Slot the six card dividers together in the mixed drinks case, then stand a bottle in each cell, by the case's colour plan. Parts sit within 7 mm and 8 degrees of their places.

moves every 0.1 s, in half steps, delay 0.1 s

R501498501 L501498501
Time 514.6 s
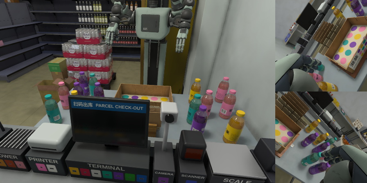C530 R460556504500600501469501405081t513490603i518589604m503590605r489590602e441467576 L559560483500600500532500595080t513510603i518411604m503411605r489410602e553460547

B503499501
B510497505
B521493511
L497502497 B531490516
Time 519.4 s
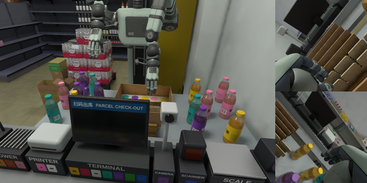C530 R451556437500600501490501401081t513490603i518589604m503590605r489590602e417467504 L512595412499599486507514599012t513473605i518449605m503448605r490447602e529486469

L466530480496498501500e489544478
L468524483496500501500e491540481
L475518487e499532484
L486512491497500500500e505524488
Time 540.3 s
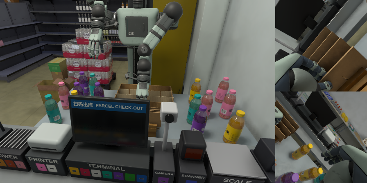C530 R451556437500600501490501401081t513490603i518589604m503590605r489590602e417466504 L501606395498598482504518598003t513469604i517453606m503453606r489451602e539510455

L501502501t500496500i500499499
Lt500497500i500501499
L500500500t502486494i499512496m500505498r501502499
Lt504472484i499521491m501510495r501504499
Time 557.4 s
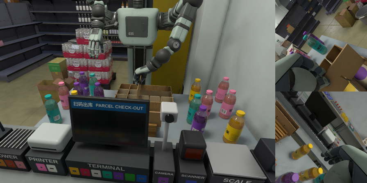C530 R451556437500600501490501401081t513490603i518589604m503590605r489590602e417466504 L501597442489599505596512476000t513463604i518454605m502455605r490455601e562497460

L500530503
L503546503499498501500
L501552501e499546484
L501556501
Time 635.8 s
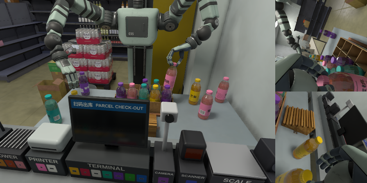C530 R424583409499600501569501428037t513515604i517564605m503564606r489564602e402497485 L545570442478593471597519487018t513477604i518447606m503444606r490452603e575473482

R503498503
hold
R501498501
hold
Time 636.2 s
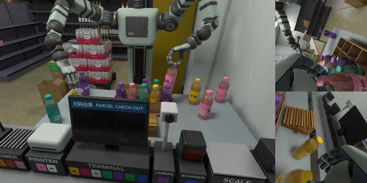C530 R424583409499600501569501428037t513515604i517564605m503564606r489564602e402496485 L545570442478593471597519487018t513477604i518447606m503444606r490452603e575473482

Lt500485495
R500500503 L500498503
R500512503499498499500 L496508498
R500526503t500502500i500498500m500497500r500498500 L490520495
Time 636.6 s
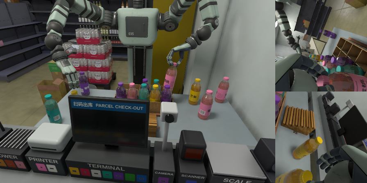C530 R424584409499600500569501428037t513515604i517564605m503564606r489564602e402497485 L545570442478593471597519487018t513477604i518447606m503444606r490452603e575474481

R499540501t500505500i500495500m500494499r500494500 L486522494
R499546501501500499500t500505500i500495500 L488514495
R500538503t500505500i500495500m500494500r500494500 L499506501
R501524504t500504500i500495500m500495500r500494500 L508502506
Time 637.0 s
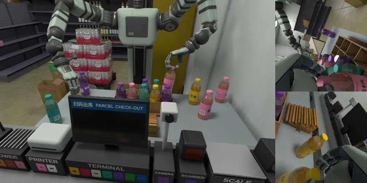C530 R424591409500600501570500428029t513518605i517560605m503559605r489560602e402502483 L543575440478593471597520487018t513477604i518447606m503444606r490452603e575476478

R501510504t500504500i500495500m500501500r500494500 L516500509
Rt500504500i500495500m500501500r500494500 L515500508
Rt500499500i500494500r500494500 L507506505
Rt500503499i500498499m500498499r500498500 L497510503
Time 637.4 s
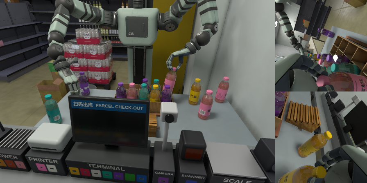C530 R424595409501600501570500428022t513523605i517555606m503559605r489552603e402504482 L545576441477593471597520487018t513477604i518447606m503444606r490452602e577478477

Rt501509498i500495498m500495499 L496506501
Rt501516495i500492497m500495498
Rt501513496
Rt501513496i500491497m501494498r500499500
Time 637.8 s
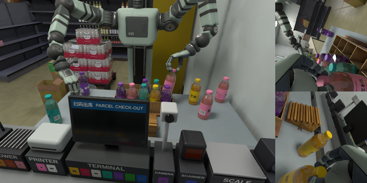C530 R424595409501600501570500428018t513525604i518554605m503558605r489551603e402504482 L545578441477593471597520487018t513477604i518447606m503444606r490452602e577479476

hold
hold
R499496501t501513496
Rt501514496
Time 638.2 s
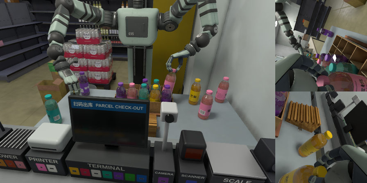C530 R424595409501600501570500428018t513525604i518553605m504558605r489550603e402504482 L545578441477593471597520487018t513477604i518447606m503444606r490452602e577479476

Ri499491497m500493498
hold
hold
R498488504 L494500500504502496500
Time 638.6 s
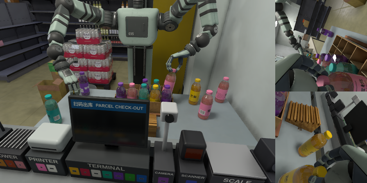C530 R424595409501600501570500428018t513525604i518553605m503557605r489550603e402504482 L545578441477593471597520487018t513477604i518447606m503444606r490452602e577479476

R498474504497498500500 L489504497512502489500
R503452503 L481510493519500483500
R507430505496496498500t502516495i499490497m500493498e495466521 L478514493525500477500
R514408509494494500500e493456528 L478516493530502476500
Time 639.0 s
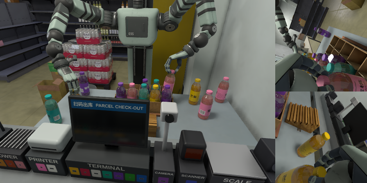C530 R424589409501600500570499429018t513524604i518553605m503557605r489550603e401499485 L542580440486597481599512488018t513477604i518447606m503444606r490452602e568478473

R520402517493494498500e497450532 L479518492528502478500
R531406523492492500500 L485530495518500484500
R541412531492492500500 L492542500509500492500
R550418535490492498500 L499542501
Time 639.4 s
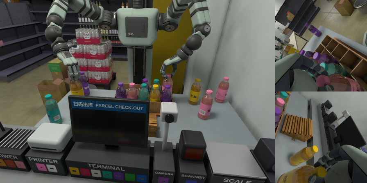C530 R428573411502600495573496432018t513524604i518553605m503557606r489550603e400490491 L538586438499600498599501488018t512477604i518448606m503444605r490452602e561481469

R559426542492490497500 L503534503t500488497i499508497m501505498
R565436546492490497500 L503518503t500496499i500503499m500502499
R569444548492492500500 L500504503t500501500i500499500m500499500
R573452552492492500500 Lr500499500
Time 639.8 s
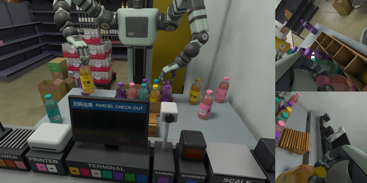C530 R442557420504599489578490438018t513524604i518553605m503557606r489550603e402478502 L538593438500600499599500489020t512478604i518448605m503444605r490452602e561487465

R576458553493492498500 Li500498500r500498500
R579462553493492498500 L501500501t500500499m500498500
R580466554493494498500e513478518 L501496501t500502500i500497500m500497500r500496500
R580472554492494497500e515480514 L500476503t500506500i500492500m500493500r500491500
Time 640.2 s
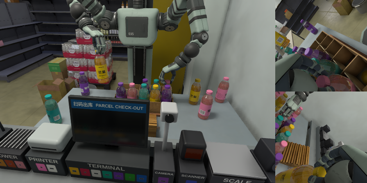C530 R456550430505599484581487443018t513524604i518553605m503557606r489550603e404473507 L538594438500600499599500488023t512480604i518446605m503443605r490450602e561487465

R579478556492492497500e521480511 L501454501500498500500t501508500i500491500r500488500
R576486555492490497500 L516440494500492500500t501505500
R573498552492492497500 L535438485500486500500t500501500m500499500r500493500
R567518545490492498500t500516495i499491497m501492496 L558460469500476500500
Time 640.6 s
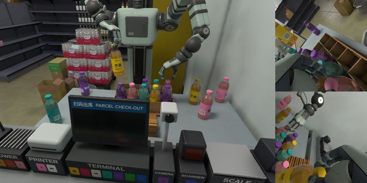C530 R473546440508597479584482448018t513524604i518553605m503557606r489550603e408468510 L540586438500600499600500491037t513486604i518437605m503436605r490439602e561482469

R556538539490490498500 L578488455500466500500
R541558528490490498500 L586504450500462500500
R527570519492492497500 L589506450500460500500
R513572512493492498500 L588504451500462500500
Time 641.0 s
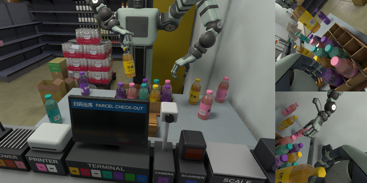C530 R485554448510596473587478455018t513524604i517553605m504557606r489550603e413469504 L555581429500600499599500513036t512485604i518436605m503436605r490436602e572482472

R504566510493494498500 L588504451499460499500
R500546506 L585502451499462499500
R498526504496498498500 L582502454499464499500
R498508504 L567502464500470500500
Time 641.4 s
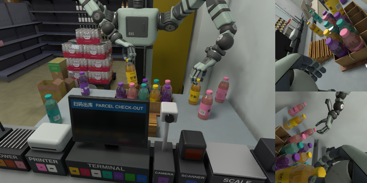C530 R487569449512595470588475460018t513524604i517553605m504557606r489550603e414478491 L576582417500600500590500543036t512485604i518436605m503436605r490436602e586489473

R498500504 L545500476500478500500
L523500487499488499500
hold
hold
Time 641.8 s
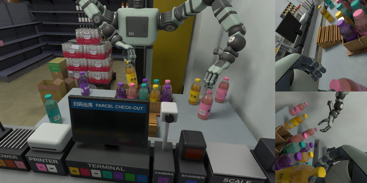C530 R487570449513594469588475460018t513524604i517553605m504557606r489550603e413479491 L584583412500600500584500555036t512485604i518436605m503436605r490436602e589492474

hold
L498496504
hold
R501502501 L498504504
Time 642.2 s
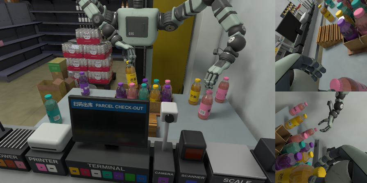C530 R487570449513594469588475460018t513524604i517553605m504557606r489550603e413479491 L584583412501600499584500555036t512485604i518436605m503436605r490436602e589492474

R503514497 L497518503
R505522493 L499532501t500496500i500504500m500503500r500504500
R505520493 L499542501500498503500t500495500i500505500m500505500r500506500
R503512500 L498540504i500505500m500505500
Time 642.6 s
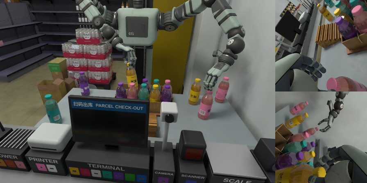C530 R488574448513594469588475460018t513524604i517553605m504557606r489550603e415482486 L584588412501600499584500555033t512484604i518438605m503438605r490438602e590496472

R495502510 L501528504500500500500t500496500i500505500m500505500r500506500
R486500518 L498516504t500497500i500505500m500505500r500506500
R485500519 Lt500497500i500506500m501500500r500506500
R489504512 Lt500496500i500506500m500499500r500506500
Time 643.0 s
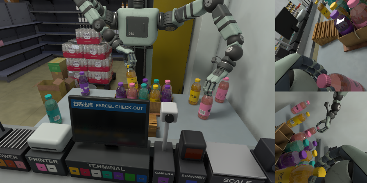C530 R487576450513594469588475460018t513524604i517553605m504557605r489550603e413484487 L584594412500600499583501555023t512480604i518444606m503443605r490445603e590500470

R500510503 Lt500498500i500502500m500501500
R503512497 Lt501492498i500504498m500504499
Lt502489497i499507497m500505499
Lt502488496i499508497
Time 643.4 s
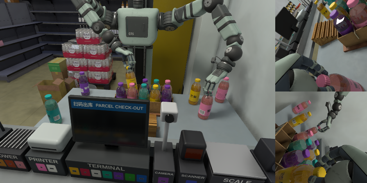C530 R487579450513594469588475460018t513524604i517553605m504557605r489550603e413486485 L584594412500600500583500555021t512478604i518446605m503443605r490450603e590500470

Lt501491498i499507498
Ri500492498
R501496501503500500500 L499492501
R506500498508500503500 L499484501
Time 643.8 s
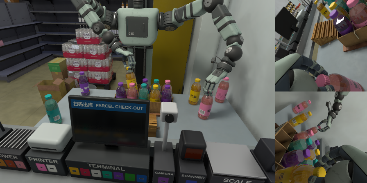C530 R487579450513595470588475460018t513524604i518553605m504557605r489550603e414486485 L584594412500600500583500555020t513477604i517446605m503443605r490450603e590499470

R513506491518500508500 L497468503497504500500
R519510486526500511500 L496446504496506501500t501488497i500507498
R519514483530500513500 L493428507496508501500t501487496i500508498m501505498
R519516483532500515500 L488414511496512501500t501485496
